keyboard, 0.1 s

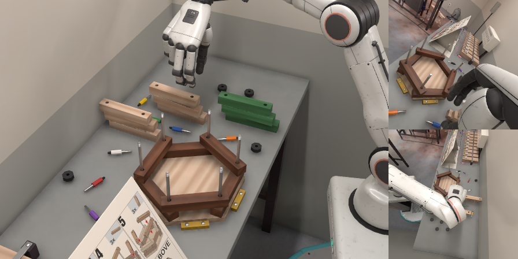R -1 763 1118, -1 100 -1, -47 -1 -88, 45, tips 21 33 176, 33 99 178, 9 99 178, -14 57 94, -30 55 85. Base. Camera 969, 0 65 76, 100 0 0

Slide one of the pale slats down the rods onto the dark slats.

> a10 f11 w20
